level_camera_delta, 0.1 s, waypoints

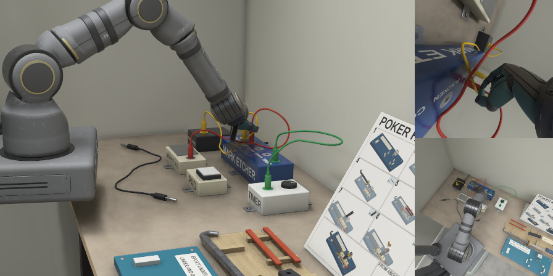R 120 461 1717, 73 46 50, -57 0 82, 0, tips 14 30 90, 16 44 92, 5 38 53. Base. Camera 558, 0 27 96, 100 -1 0

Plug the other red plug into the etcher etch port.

R500508500499500500500t502511495i502489494m500499500 B501499500
